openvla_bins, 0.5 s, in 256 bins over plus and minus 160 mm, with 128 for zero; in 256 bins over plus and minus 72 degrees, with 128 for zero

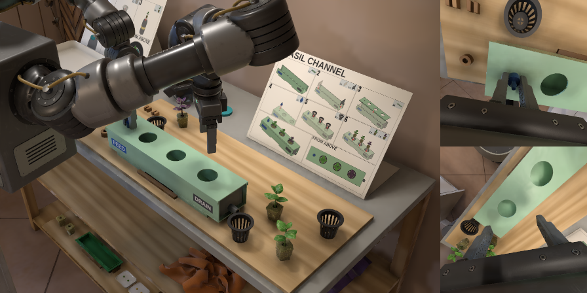R -30 -22 1226, 0 82 57, -22 -56 80, 82. L -259 -69 1446, 0 82 57, 70 41 -58, 20. Base. Camera 1682, 0 -82 -57

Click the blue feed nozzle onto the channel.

128 128 128 128 128 128 189 128 127 128 128 128 128 84 128 128 128
